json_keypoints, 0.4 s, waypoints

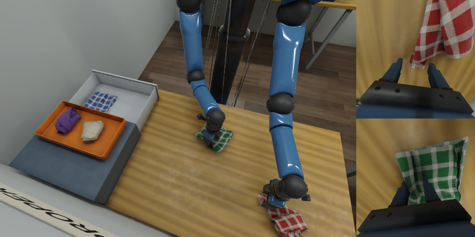R 480 45 27, -1 0 -100, -96 29 1, 38. L 672 351 39, 0 0 -100, 100 -7 0, 66. Base. Camera 909 60 885, -49 -22 -84, -35 94 -4
{"right": {"points": [480.5, 44.8, 146.8, 507.6, 36.2, 26.6, 451.8, 53.2, 27.0]}, "left": {"points": [671.3, 351.0, 159.2, 714.8, 348.4, 39.4, 628.5, 354.1, 39.1]}, "base": [0.0, 0.0, 0.000]}

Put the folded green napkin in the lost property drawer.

{"right": {"points": [486.6, 43.0, 148.3, 521.1, 32.1, 28.0, 450.5, 53.7, 28.5]}, "left": {"points": [671.3, 350.9, 159.2, 714.8, 348.3, 39.3, 628.6, 354.1, 39.0]}, "base": [0.0, 0.1, 0.001]}
